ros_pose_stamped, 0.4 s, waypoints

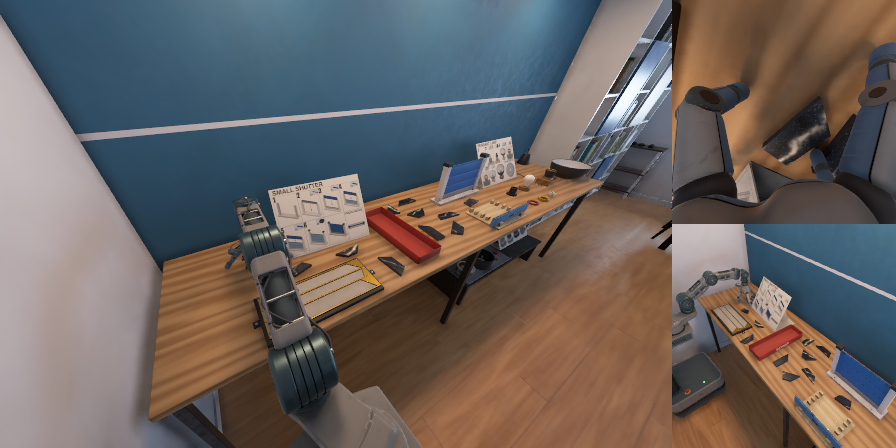R 730 -7 784, 0 0 -100, 94 -34 0, 122, tips 0 -71 158, 123 0 139, 0 71 158, -123 0 139. Base. Head -34 34. Camera 13 113 1431, 68 -47 -57, -57 -82 0
pose: {position: {x: 0.7303, y: -0.0074, z: 0.7841}, orientation: {x: -0.819, y: -0.573, z: 0.001, w: 0.001}}
gripper: {position: 0.1224}
thumb: {thumb_x: 0.0000, thumb_y: -0.0708, thumb_z: 0.1578}
index: {index_x: 0.1225, index_y: 0.0000, index_z: 0.1389}
middle: {middle_x: 0.0000, middle_y: 0.0706, middle_z: 0.1579}
ring: {ring_x: -0.1232, ring_y: 0.0000, ring_z: 0.1387}
base: {forward: 0.0000, left: 0.0000, turn_left: 0.000}
head: {pan: -0.601, tilt: 0.601}

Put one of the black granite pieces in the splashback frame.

pose: {position: {x: 0.7301, y: -0.0076, z: 0.7800}, orientation: {x: -0.819, y: -0.573, z: 0.001, w: 0.000}}
gripper: {position: 0.1240}
thumb: {thumb_x: 0.0000, thumb_y: -0.0718, thumb_z: 0.1579}
index: {index_x: 0.1235, index_y: 0.0000, index_z: 0.1386}
middle: {middle_x: 0.0000, middle_y: 0.0715, middle_z: 0.1579}
ring: {ring_x: -0.1241, ring_y: 0.0000, ring_z: 0.1380}
